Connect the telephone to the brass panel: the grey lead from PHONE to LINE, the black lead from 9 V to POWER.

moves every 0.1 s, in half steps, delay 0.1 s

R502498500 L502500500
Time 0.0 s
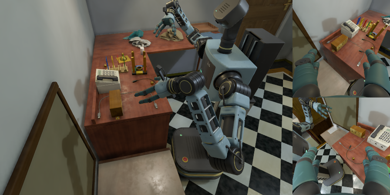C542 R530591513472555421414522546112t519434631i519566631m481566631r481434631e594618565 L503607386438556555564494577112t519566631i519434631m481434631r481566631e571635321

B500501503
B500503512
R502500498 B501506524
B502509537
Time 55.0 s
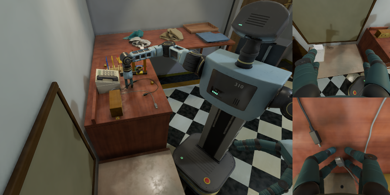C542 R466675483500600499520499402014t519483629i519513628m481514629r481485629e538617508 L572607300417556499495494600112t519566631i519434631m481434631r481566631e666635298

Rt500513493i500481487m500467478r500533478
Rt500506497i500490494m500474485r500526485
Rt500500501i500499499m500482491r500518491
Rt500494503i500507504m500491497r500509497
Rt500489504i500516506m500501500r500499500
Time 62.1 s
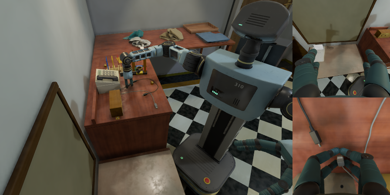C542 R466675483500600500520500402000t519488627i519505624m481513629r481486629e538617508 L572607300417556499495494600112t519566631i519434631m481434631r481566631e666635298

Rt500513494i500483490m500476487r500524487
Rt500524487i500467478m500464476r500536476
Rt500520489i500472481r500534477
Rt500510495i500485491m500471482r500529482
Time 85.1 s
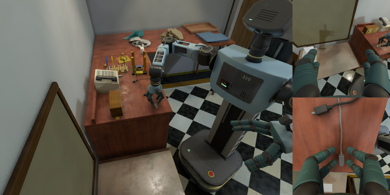C542 R512672437499600500597501523023t518480631i519520631m481520631r481481631e537610509 L574607319418556511509494599112t519566631i519434631m481434631r481566631e667635303

Rt500505500i500496500m500496500r500505500
R502502500t500505500i500495500m500495500r500506500
Rt500505500i500496500m500496500
Rt500505500i500496500m500501500r500501500
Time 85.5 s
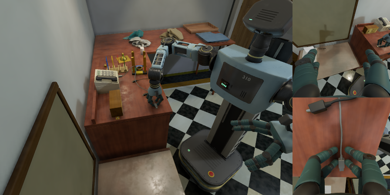C542 R512675437500600500597500523014t518485631i519515631m481516631r481485631e536611509 L574607319418556511509494599112t519566631i519434631m481434631r481566631e667635303

Rt500505500i500495500m500501500
Rt500505500
Rt500505500i500495500
Rt500505500i500495500
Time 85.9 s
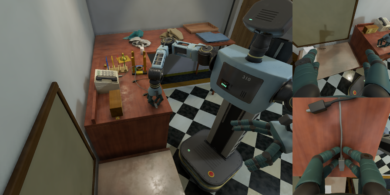C542 R512675437500600500597500523003t518491631i519510631m481516631r481485631e537611509 L574607319418556511509494599112t519566631i519434631m481434631r481566631e667635303

Rt500505500i500495500
Rt500506500i500494500
Rt500506499i500493499
Ri500492499
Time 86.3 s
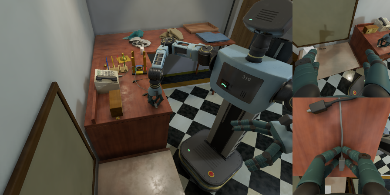C542 R512675437500600500597500523000t518494632i519509632m481517631r481485631e536611509 L574607319418556511509494599112t519566631i519434631m481434631r481566631e667635303

Rt500510496i500488495m500490497r500510497
R502502502t500521488i500472483m500474487r500526487
R500498500498502500500t500530480i500460468m500461475r500538474
R494488500498508502500t500532477i500457463m500458470r500540470
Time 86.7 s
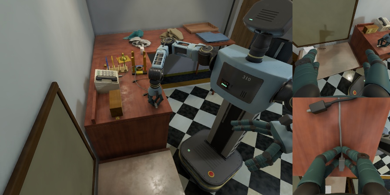C542 R512675437500600500597500523000t518495633i519508633m481515631r481488631e536611508 L574607319418556511509494599112t519566631i519434631m481434631r481566631e667635303

R488476498498518504500
R478466495496530510500
R472460493494542514500m500460471
R460458489489556518500
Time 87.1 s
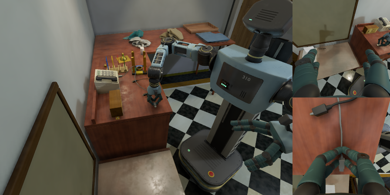C542 R510672436498600499599502515000t518498631i519507632m481514631r481489631e536610509 L574607319418556511509494599112t519566631i519434631m481434631r481566631e667635303

R452458489487568522500
R446464488483578522500
R442472490479584521500
R442482492480586515500
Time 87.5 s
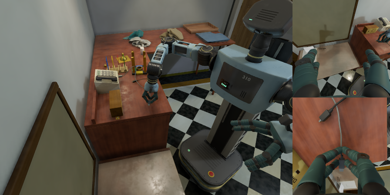C542 R502665434487599496597512480000t518498631i519507632m481514631r481489631e536610509 L574607319418556511509494599112t519566631i519434631m481434631r481566631e667635303

R440490496480586507500
R438496500484586496500
R436502504488584486500
R434508508493582478500e467502459
